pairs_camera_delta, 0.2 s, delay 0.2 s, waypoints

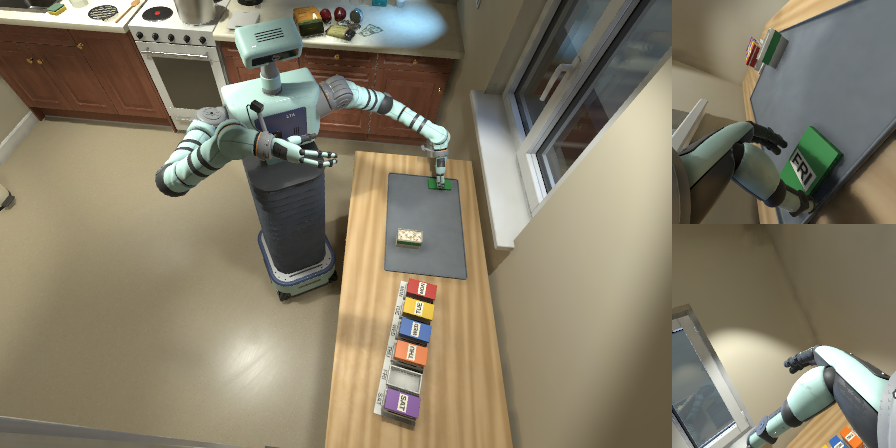R -31 -179 817, 86 -23 46, 49 64 -60, 81, tips 13 -10 103, 18 89 104, 3 90 105. L 482 -205 1630, 28 54 80, 7 -84 54, 66, tips 12 0 105, 18 -78 106, 3 -78 106. Base. Camera 1279, 2 -55 -83

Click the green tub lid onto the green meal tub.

R: position x=+0 y=-1 z=+0 rotation rx=-0.1 ry=+0.2 rz=+0.1 | L: position x=+0 y=+13 z=+11 rotation rx=+0.0 ry=-0.3 rz=-0.9 grip=-1 thumb thumb_x=+0 thumb_y=+0 thumb_z=+0 index index_x=+0 index_y=+0 index_z=+0 middle middle_x=+0 middle_y=+0 middle_z=+0 | base forward=-1 left=+0 turn_left=+0.1
